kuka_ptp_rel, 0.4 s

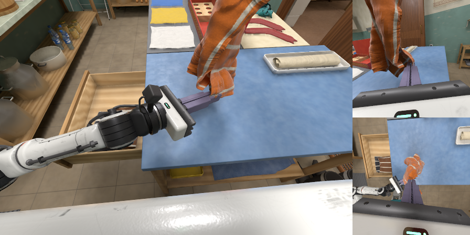R joints 148 21 -117 70 141 -104 54, 435 -137 1212, 4 6 -100, -17 -98 -6, 2. L joints 46 31 -73 127 14 -33 41, 402 -134 954, 43 -89 -17, -90 -44 0, 2. Torso joints 293. Base. Head -5 56. Camera 141 -6 1250, 56 -5 -83, -9 -100 0

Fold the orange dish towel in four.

R: PTP_REL {A1 -0.13, A2 1.54, A3 1.01, A4 2.33, A5 -0.80, A6 0.52, A7 -3.43}
R: GRIP(0.0)
L: PTP_REL {A1 6.07, A2 4.02, A3 -2.61, A4 2.12, A5 5.60, A6 0.08, A7 0.88}
L: GRIP(1.8)
